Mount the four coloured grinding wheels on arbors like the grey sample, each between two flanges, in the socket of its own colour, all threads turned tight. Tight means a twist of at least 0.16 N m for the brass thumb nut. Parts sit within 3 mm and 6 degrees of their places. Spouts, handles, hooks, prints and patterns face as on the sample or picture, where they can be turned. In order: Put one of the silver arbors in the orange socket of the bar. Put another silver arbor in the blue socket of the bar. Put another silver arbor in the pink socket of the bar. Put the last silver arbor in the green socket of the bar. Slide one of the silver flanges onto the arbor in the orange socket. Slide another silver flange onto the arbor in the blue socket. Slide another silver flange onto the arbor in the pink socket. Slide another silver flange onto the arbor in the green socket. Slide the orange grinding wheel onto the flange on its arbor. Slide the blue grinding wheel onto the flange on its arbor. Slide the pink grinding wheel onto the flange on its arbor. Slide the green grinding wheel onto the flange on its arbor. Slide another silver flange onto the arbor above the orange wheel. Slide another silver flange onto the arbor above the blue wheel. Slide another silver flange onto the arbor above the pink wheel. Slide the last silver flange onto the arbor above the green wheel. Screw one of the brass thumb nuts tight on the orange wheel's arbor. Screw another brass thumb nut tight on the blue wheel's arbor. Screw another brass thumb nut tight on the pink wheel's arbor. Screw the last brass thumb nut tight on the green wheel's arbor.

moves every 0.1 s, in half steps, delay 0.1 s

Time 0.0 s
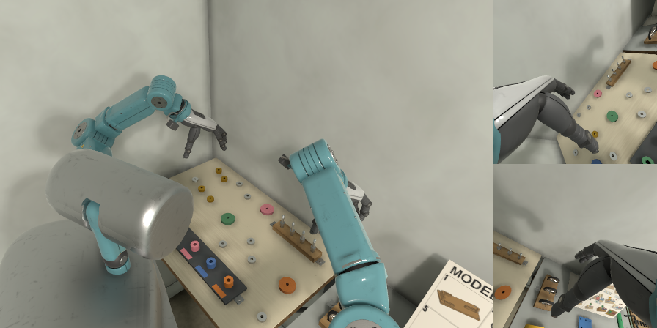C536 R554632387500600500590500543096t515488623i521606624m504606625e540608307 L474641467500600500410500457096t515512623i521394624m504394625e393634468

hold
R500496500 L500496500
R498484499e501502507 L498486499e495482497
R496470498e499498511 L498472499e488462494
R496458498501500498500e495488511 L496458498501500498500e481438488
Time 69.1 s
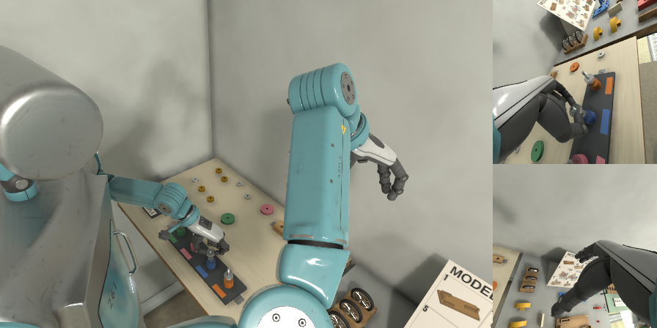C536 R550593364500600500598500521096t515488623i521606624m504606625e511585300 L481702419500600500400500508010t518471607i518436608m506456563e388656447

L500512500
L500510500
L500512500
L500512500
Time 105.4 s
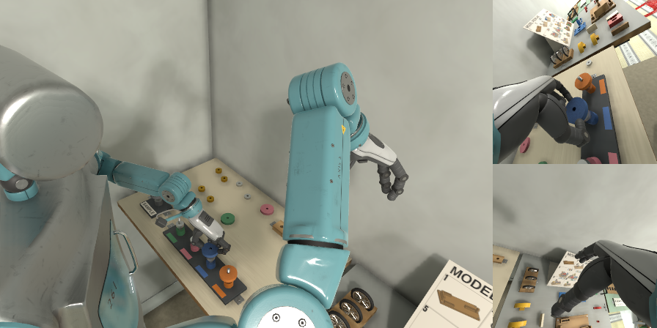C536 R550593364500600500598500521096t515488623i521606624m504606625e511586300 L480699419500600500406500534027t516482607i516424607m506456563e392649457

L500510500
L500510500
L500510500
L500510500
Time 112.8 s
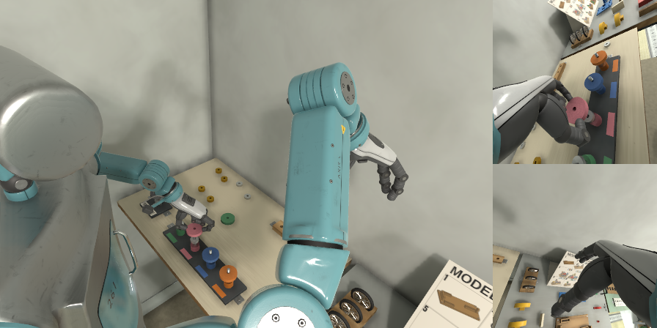C536 R550593364500600500598500521096t515488623i521606624m504606625e511586300 L466696436500600500400500509026t517481607i517425607m506455563e372639453

Le502500501
hold
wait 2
L501502503
L501504503
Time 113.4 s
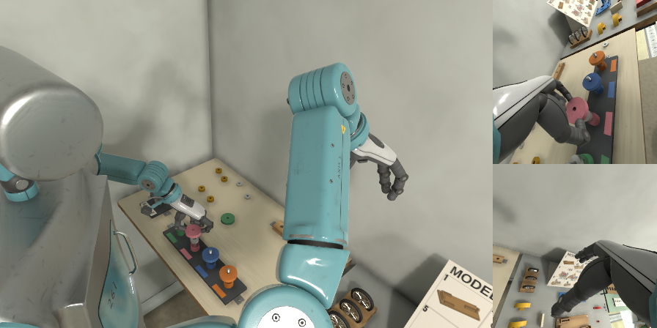C536 R550593364500600500598500521096t515488623i521606624m504606625e511586300 L466696436500600500400500509026t517481607i517425607m506455563e372639454

L499508502
L500510500
L500510500
L500510500
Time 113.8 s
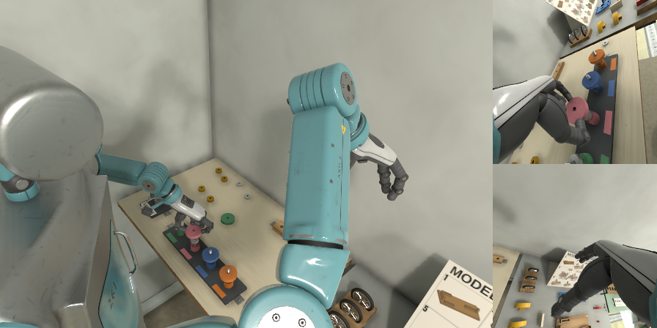C536 R550593364500600500598500521096t515488623i521606624m504606625e511586300 L467698436500600500400500509026t517481607i517425607m506455563e372640453

L500510500
L500510500
L500510500
L500510500
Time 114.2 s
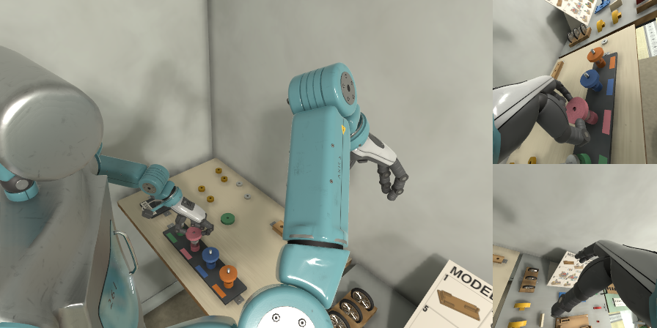C536 R550593364500600500598500521096t515488623i521606624m504606625e511586300 L466700436500600500400500509026t517481607i517425607m506455563e373641453

L500510500
L500510500
L500510500
L500510500
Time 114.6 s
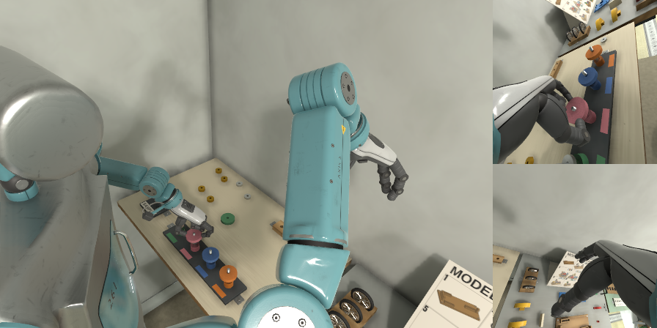C536 R550593364500600500598500521096t515488623i521606624m504606625e511586300 L466702436500600500400500509026t517481607i517425607m506455563e373641452

L500510500
L500508500
hold
hold
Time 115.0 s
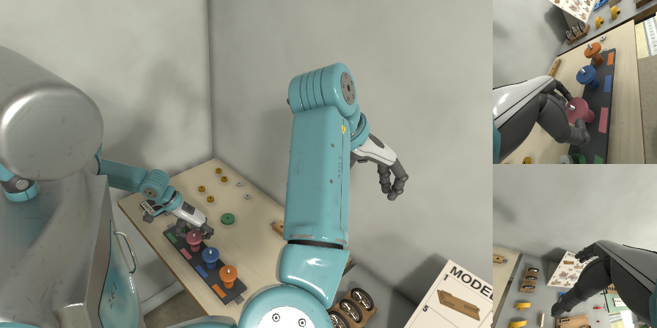C536 R550593364500600500598500521096t515488623i521606624m504606625e511586300 L466704436500600500400500509026t517481607i517425607m506455563e373642452

hold
L500500500500498500500t500497499i500503499
Lt499500500i500501500
Lt499501500i500499500
L500496500t500502500i500499500
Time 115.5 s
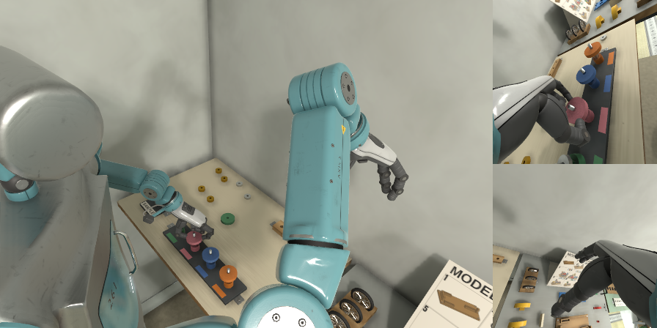C536 R550593364500600500598500521096t515488623i521606624m504606625e511586300 L467704436500600500400500508027t516482607i517424608m506455563e373642451

L500478500500502500500t500503501i500498500
L500460500t500503502i500497502
L505458507t499504504i499496504m500501504
L515470519i499497504m500500506
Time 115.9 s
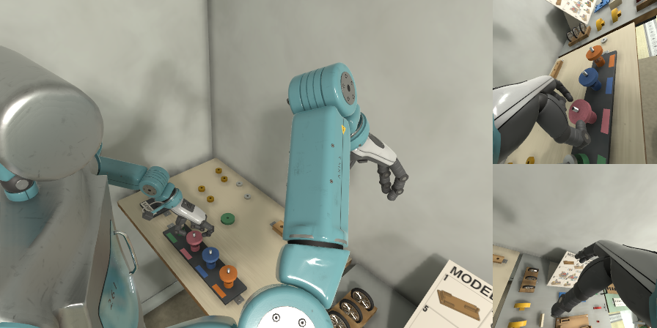C536 R550593364500600500598500521096t515488623i521606624m504606625e511586300 L467699436500600500400500509032t516485608i516421609m506455563e373640454

L529488540m500500506
L541504557m500500506
L549516570m500501505
L555526577
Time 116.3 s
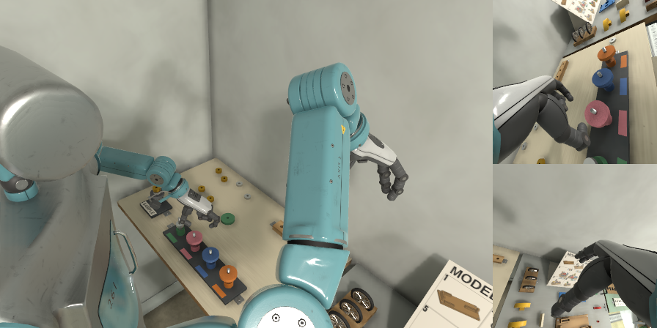C536 R550593364500600500598500521096t515488623i521606624m504606625e511586300 L473697445500600500400500509035t515487611i516419612m506456571e380637461

L556532578m500500502
L555534577
L549538570
L544540563
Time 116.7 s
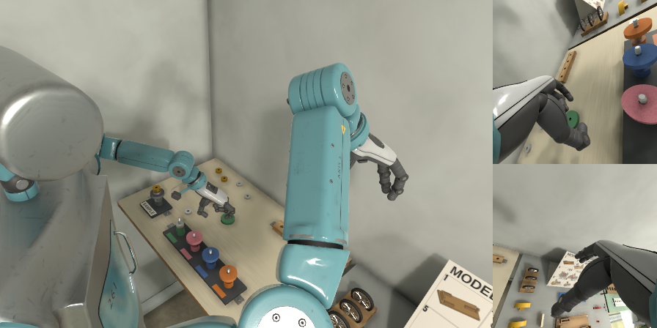C536 R550593364500600500598500521096t515488623i521606624m504606625e511586300 L485704461500600500400500509035t515487611i516419612m506457574e393637466

L533538546
L521532529
L509520514
hold
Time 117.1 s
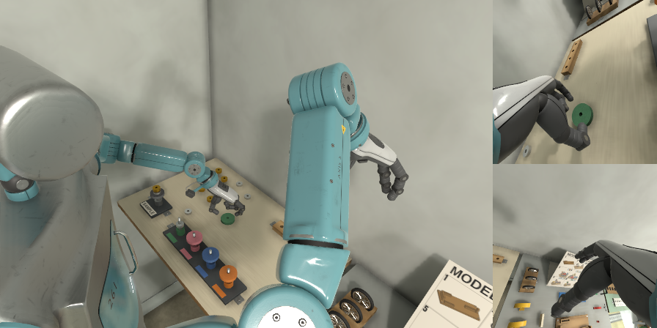C536 R550593364500600500598500521096t515488623i521606624m504606625e511586300 L491711470500600500400500509035t515487611i516419612m506456574e400641465

L500502500
hold
hold
L500508500
L498518499
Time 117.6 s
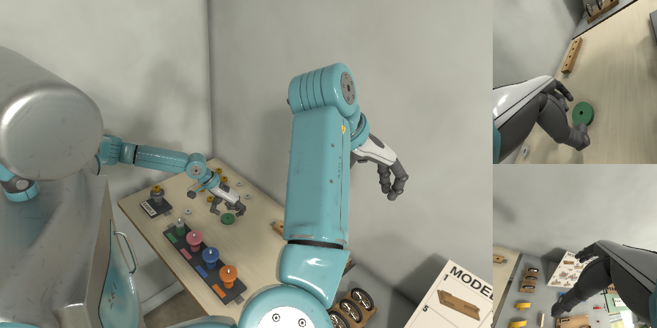C536 R550593364500600500598500521096t515488623i521606624m504606625e511586300 L491712470500600500400500509035t515487611i516419612m506456574e400642465

L498522499
L500520500
L502516501
L500512500
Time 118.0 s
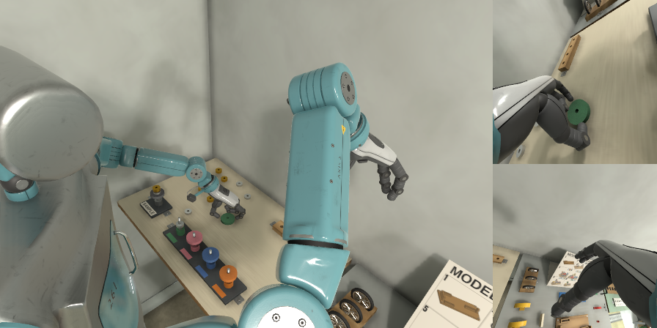C536 R550593364500600500598500521096t515488623i521606624m504606625e511586300 L491716470500600500400500509035t515487611i516419612m506456574e401644464

hold
hold
Lt500497497i500503496
L500504500500498500500t501495496i501505496
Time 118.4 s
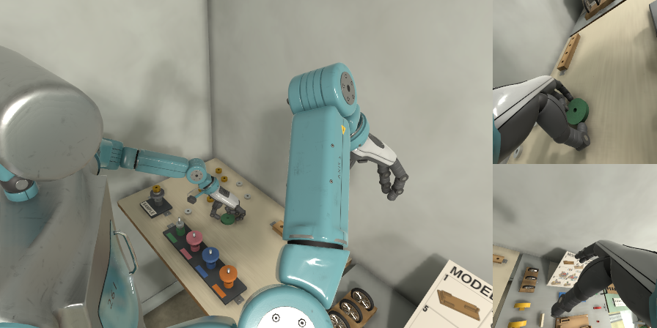C536 R550593364500600500598500521096t515488623i521606624m504606625e511586300 L491717470500600500400500509033t515487610i516420611m506456574e401644464

L500504500
L500502500500500500500t501496498i501504499
L499502502t501494499i500501499
Lt500498499i500502499
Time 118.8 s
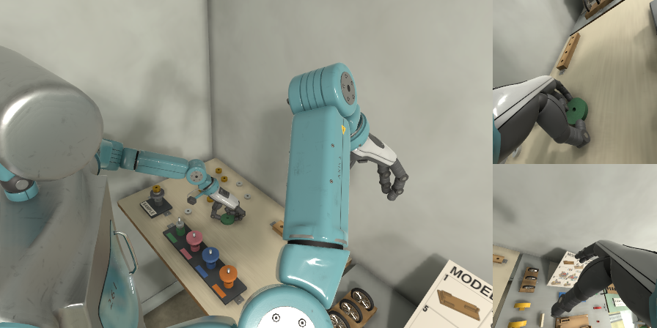C536 R550593364500600500598500521096t515488623i521606624m504606625e511586300 L491717470500600500400500508027t516482607i516424608m506456574e401644463

L500502500t500496499i500504499m500500498
L498498499t500495499i501507498m500500497
L493482496m500500497
L482464491t500494499m500500497
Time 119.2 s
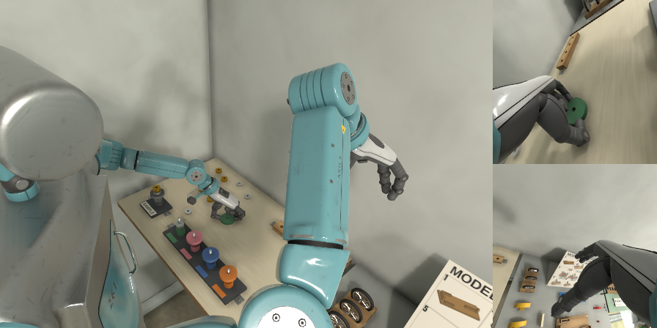C536 R550593364500600500598500521096t515488623i521606624m504606625e511586300 L490716470500600500400500508026t516481607i516425607m506456571e400643464

L462448483m500500497
L440440472m500500497e435442516
L427438463m500500497e424438508
L420440459e419448492
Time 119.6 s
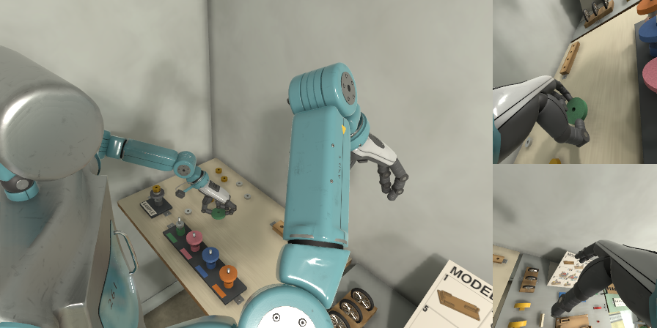C536 R550593364500600500598500521096t515488623i521606624m504606625e511586300 L479705465500600500400500508026t516481607i516425607m506456568e388633467

L416444457m500500497
L412450457
L413464460e406504429
L420478463m500499498e414528409
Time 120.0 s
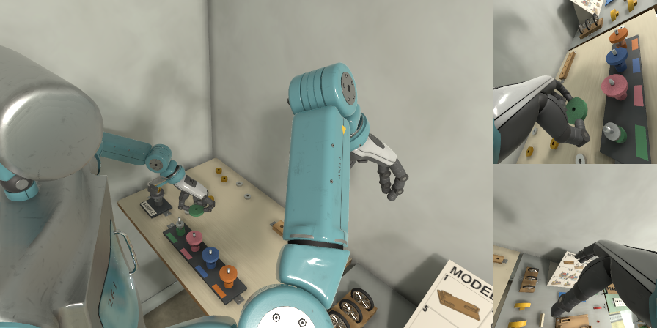C536 R550593364500600500598500521096t515488623i521606624m504606625e511586300 L462694456501600500400501508026t516481607i516425607m506456565e368628458

L439500473e442538416
L463518484e469532442
L486518493e490522470
L496508498
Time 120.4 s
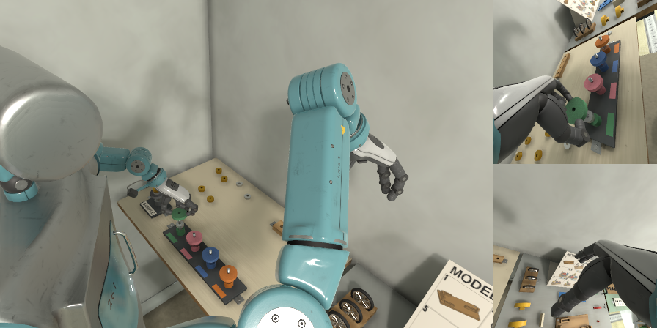C536 R550593364500600500598500521096t515488623i521606624m504606625e511586300 L453696452500600500400500508026t516481607i516425607m506455563e359634445

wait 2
L500500500
hold
L500502500
L501504498
L501508498
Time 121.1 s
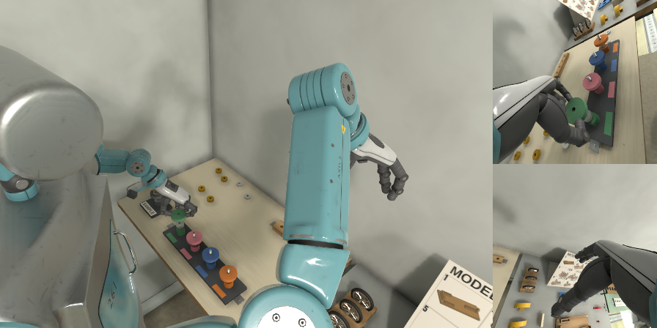C536 R550593364500600500598500521096t515488623i521606624m504606625e511586300 L453696452500600500400500508026t516481607i516425607m506455563e360634444

L500510500
L500510500
L500510500
L500510500
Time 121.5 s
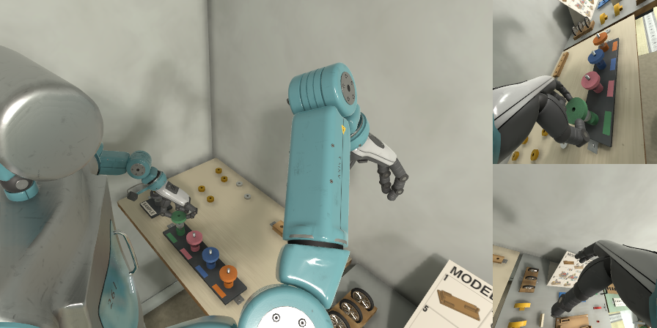C536 R550593364500600500598500521096t515488623i521606624m504606625e511586300 L453698452500600500400500508026t516481607i516425607m506455563e360635444

L500510500
L500510500
L500510500
L500510500
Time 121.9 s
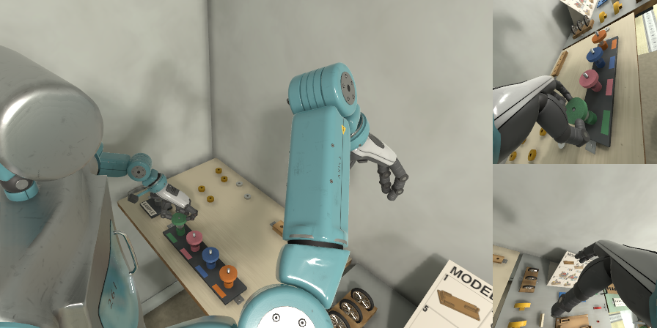C536 R550593364500600500598500521096t515488623i521606624m504606625e511586300 L453700452500600500400500508026t516481607i516425607m506455563e360636444

L500510500
L500510500
L500510500
L500510500
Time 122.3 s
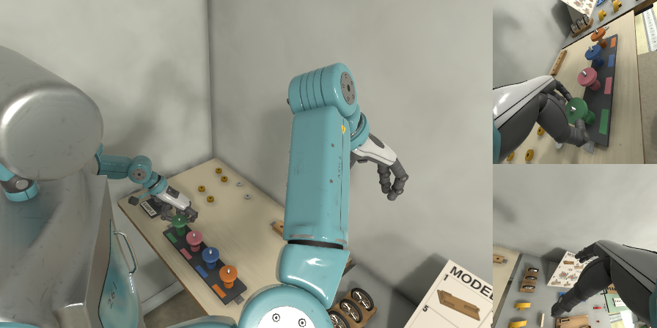C536 R550593364500600500598500521096t515488623i521606624m504606625e511586300 L453703452500600500400500508026t516481607i516425607m506455563e361637444

L500508500
hold
hold
hold
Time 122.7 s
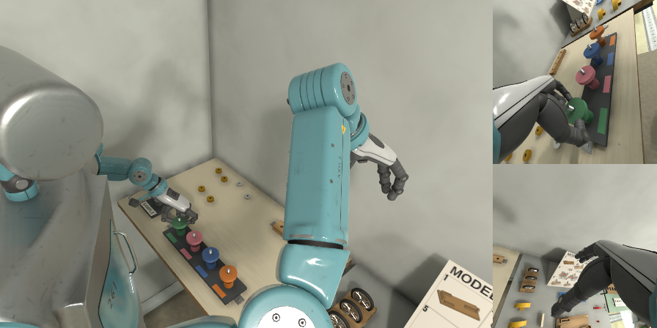C536 R550593364500600500598500521096t515488623i521606624m504606625e511586300 L453704452500600500400500508026t516481607i516425607m506455563e361637444

Lt501497500i500503500
Lt500501500i500501500
Lt499501500i500499500
L500496500t499501500i500498499
L500474500t499502501i500498501
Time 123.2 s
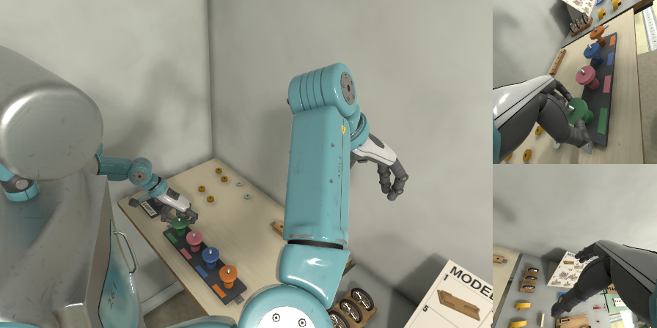C536 R550593364500600500598500521096t515488623i521606624m504606625e511586300 L453704452500600500400500508028t516482607i516423607m506455563e361637444

L502448496t499503502i499497502
L513436484t499504504i499497505m500501503
L528440467t500503503m500500506
L551454445i500499502m500500506
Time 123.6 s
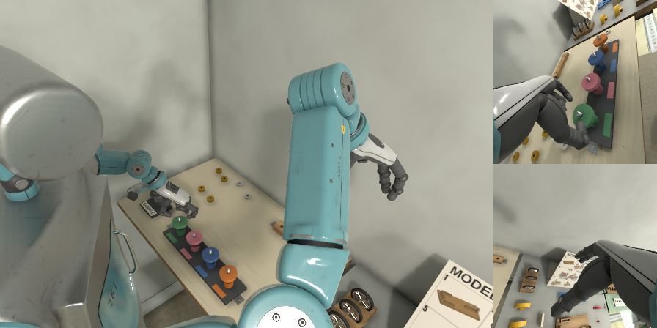C536 R550593364500600500598500521096t515488623i521606624m504606625e511586300 L454694449500600500400500508033t515486610i515420611m506456565e361635445

L567468426m500500506
L575482419m500501505
L576494418m500501504
L577502416e598578494
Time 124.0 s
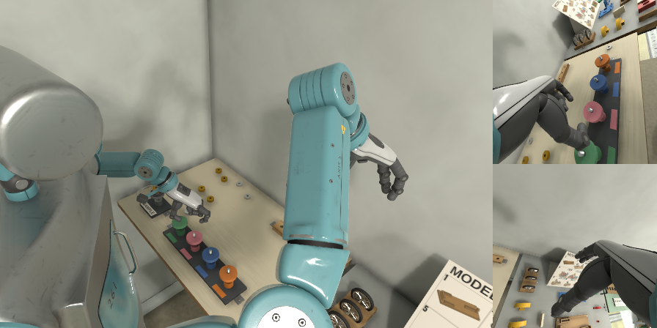C536 R550593364500600500598500521096t515488623i521606624m504606625e511586300 L468688434500600500400500508034t515487611i515419612m506457572e376647449

L575506415e602580476
L575510415e602574463
L574514417e600566450
L575518415e595556441
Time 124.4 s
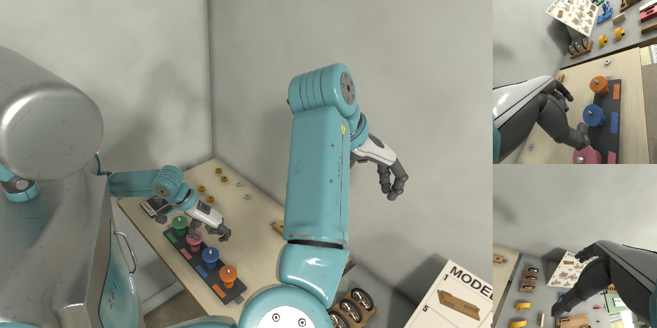C536 R550593364500600500598500521096t515488623i521606624m504606625e511586300 L484690417500600500400500508034t515487611i515419612m506457574e397663442

L575522415e589546436
L574526417
L572530420
L570536421
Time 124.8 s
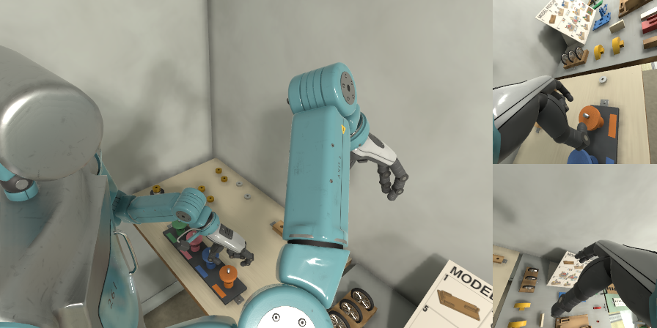C536 R550593364500600500598500521096t515488623i521606624m504606625e511586300 L499695399500600500400500508034t515487611i515419612m506457574e415671428

L569542423
L564550427e559504456
L557556437e559494485
L537556458e543490504
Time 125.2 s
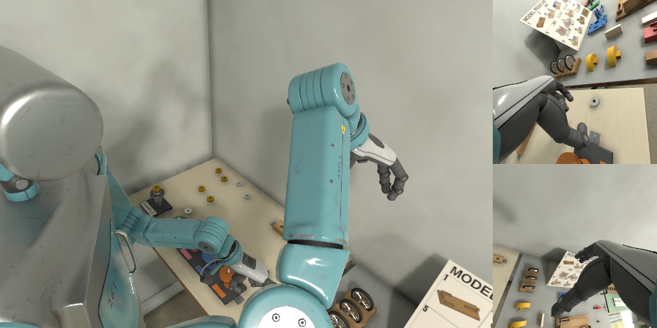C536 R550593364500600500598500521096t515488623i521606624m504606625e511586300 L513704384500600500400500508034t515487611i515419612m506457574e428672418

L519550481e521494504
L505532494
L501512498
hold
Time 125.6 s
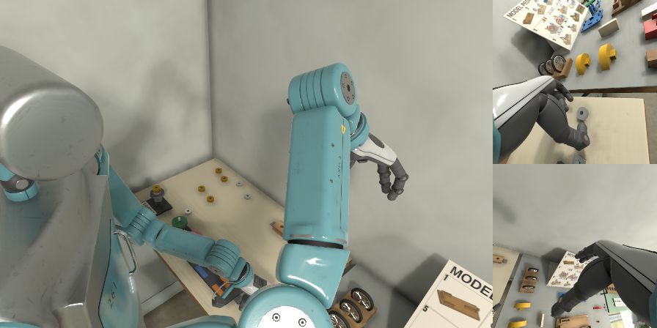C536 R550593364500600500598500521096t515488623i521606624m504606625e511586300 L517712379500600500400500508034t515487611i515419612m506457574e430671419

hold
hold
L500502500t501496496i501505496
L500506500
L500512500t501496496
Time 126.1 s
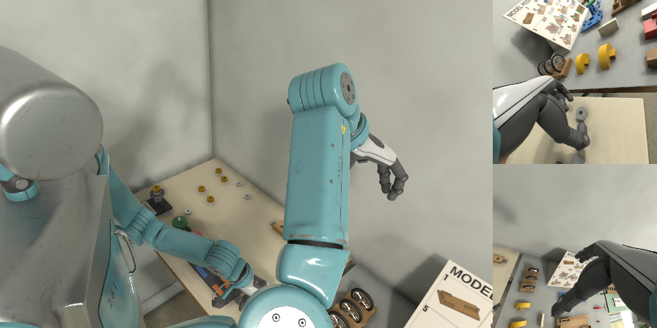C536 R550593364500600500598500521096t515488623i521606624m504606625e511586300 L517713379500600500400500508030t516485609i516422610m506457574e430671419

L500514500t500496498i500503499
L500514500t501495499i501505499
L500514500t500499500i500502499
L500514500t500497500i500503499m500500498
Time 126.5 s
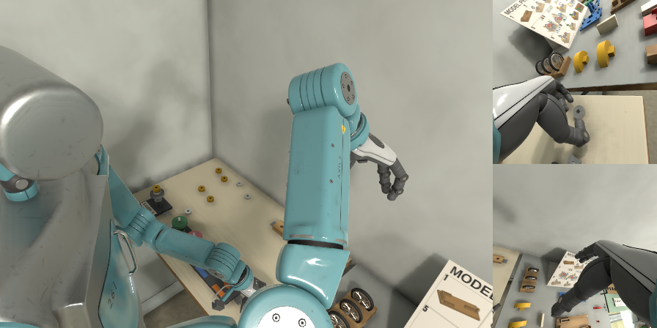C536 R550593364500600500598500521096t515488623i521606624m504606625e511586300 L517715379500600500400500508023t516480606i517427607m506457574e430672418

L500512500t500498500i500501500m500500501
L500510500t500500499i500502500m500500501
L500508500t500501500i500500501
Lt501500500i500501500
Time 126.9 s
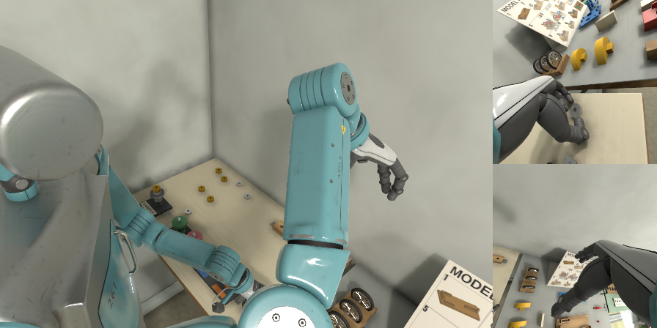C536 R550593364500600500598500521096t515488623i521606624m504606625e511586300 L517718379500600500400500508021t516479606i517429607m506457574e430672418

Lt500497500i500503499m500500498
Lt500499500i500500501m500499500
hold
Lm500500501
Lt501496500i501505500
hold
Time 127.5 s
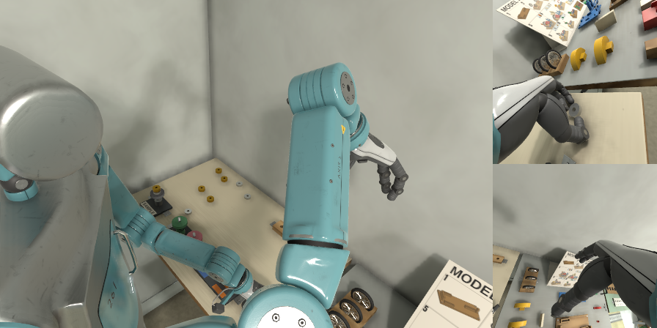C536 R550593364500600500598500521096t515488623i521606624m504606625e511586300 L517718379500600500400500508019t516478606i517430608m506456574e429672418

Lt501496500
Lt500497500i500505500
hold
Lt500497500i500502500
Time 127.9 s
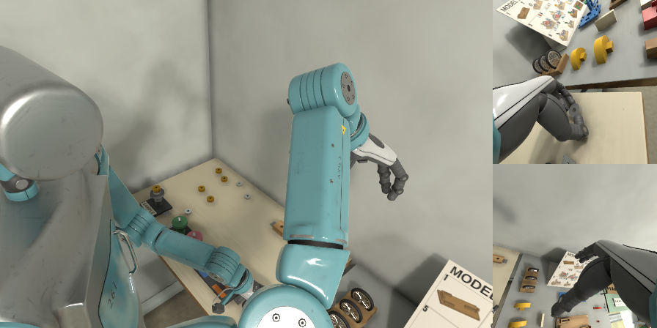C536 R550593364500600500598500521096t515488623i521606624m504606625e511586300 L517718379500600500400500508011t517473606i518436607m506457574e429672418

Lt500500499
Lt500498499i500503499m500500498
L499490502t501496498i501505498m500500497
L495470506i501504498m500500497
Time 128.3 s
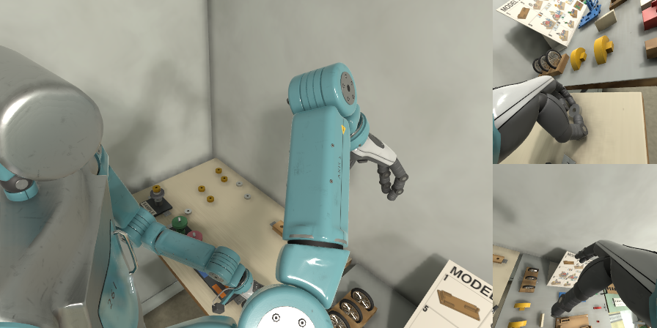C536 R550593364500600500598500521096t515488623i521606624m504606625e511586300 L517718379500600500400500508010t517472606i518437607m507457573e429672418

L485448517t500495499i501507498m500500497
L467434535m500500497
L449430550m500500497
L439436561t500495498i501507497m500500497
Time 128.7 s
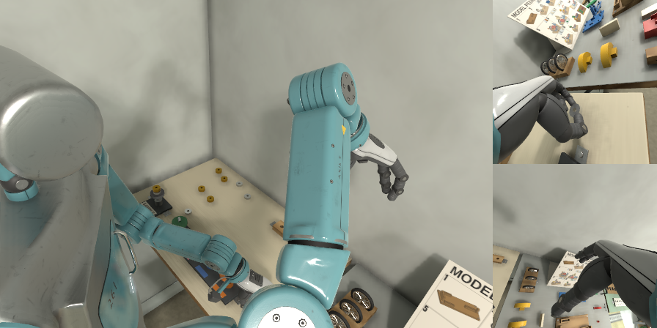C536 R550593364500600500598500521096t515488623i521606624m504606625e511586300 L512707384500600500400500508010t518472607i518437608m507456569e425671425

L434446567
L433456569m500500497
L441474562
L457496545m500500497
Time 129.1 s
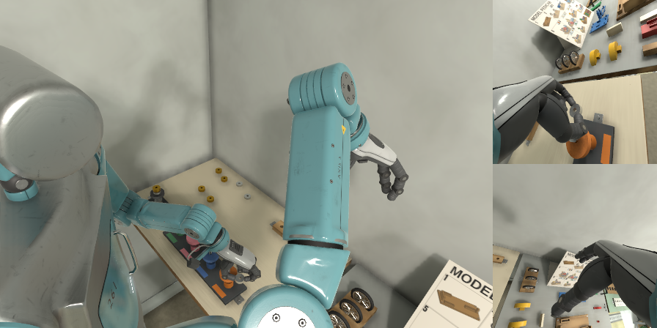C536 R550593364500600500598500521096t515488623i521606624m504606625e511586300 L499696398501600500400501508010t518471607i518437608m507456566e413667438

L473506527
hold
L498502504m500499499
hold
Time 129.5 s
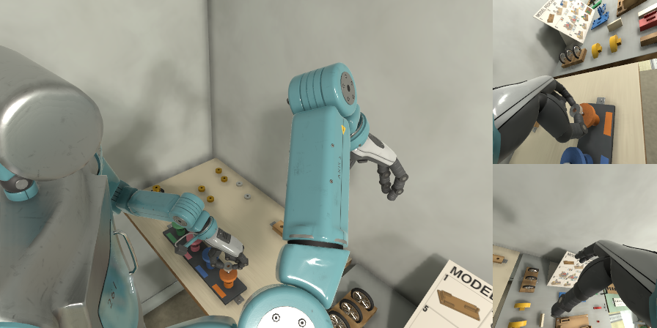C536 R550593364500600500598500521096t515488623i521606624m504606625e511586300 L494696403500600500400500508010t518471607i518437608m507456563e408665441

L500500500
hold
L501500498
L503502499
L502506501
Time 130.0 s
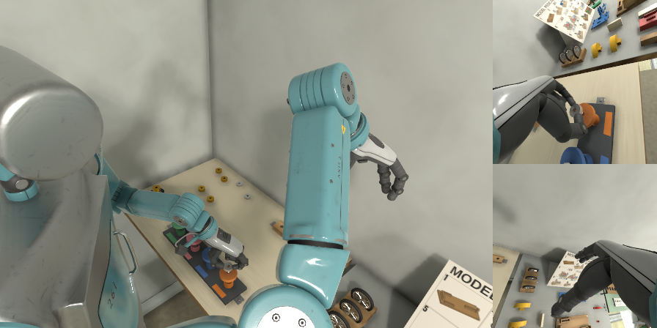C536 R550593364500600500598500521096t515488623i521606624m504606625e511586300 L494697403500600500400500508010t518471607i518437608m507455563e408665441

L500510500
L500510500
L500510500
L500510500
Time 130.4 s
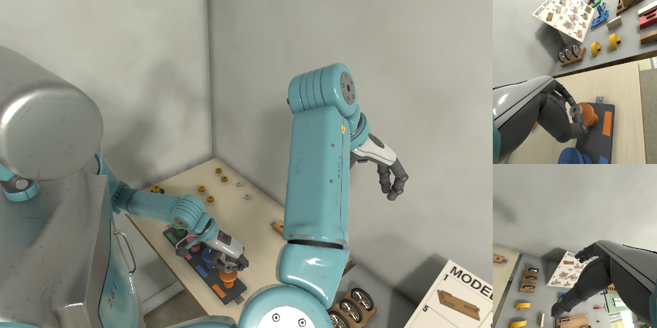C536 R550593364500600500598500521096t515488623i521606624m504606625e511586300 L494699403500600500400500508010t518471607i518437608m507455563e408665441

L500510500
L500510500
L500510500
L500510500
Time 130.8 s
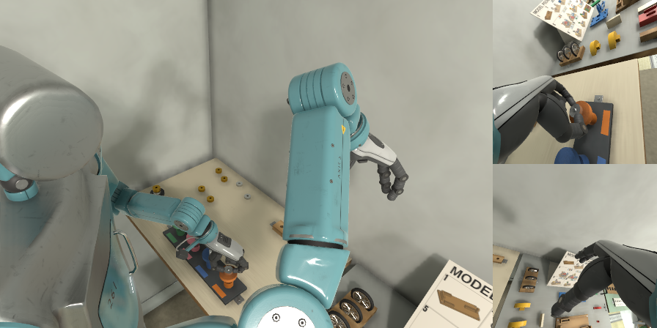C536 R550593364500600500598500521096t515488623i521606624m504606625e511586300 L494701403500600500400500508010t518471607i518437608m507455563e407665440

L500510500
L500496500
L500492500
hold
